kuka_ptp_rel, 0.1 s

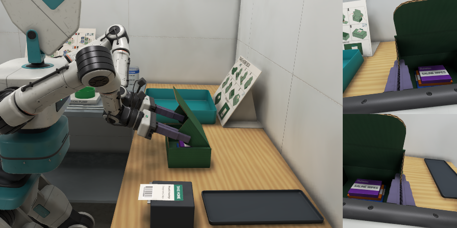R joints 123 18 -132 125 -150 78 132, 567 -100 109, 93 -3 -35, -4 -100 -3, 3. L joints 122 19 -132 126 -151 78 130, 567 101 109, 94 2 -35, 3 -100 3, 2. Torso joints 238. Camera 431 -1148 564, 7 94 -33, 100 -7 3

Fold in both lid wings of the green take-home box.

R: PTP_REL {A1 -1.56, A2 -1.20, A3 -1.11, A4 0.13, A5 -2.70, A6 3.00, A7 2.15}
R: GRIP(3.1)
L: PTP_REL {A1 -1.40, A2 -1.04, A3 -0.94, A4 0.11, A5 -2.55, A6 2.58, A7 1.83}
L: GRIP(3.1)
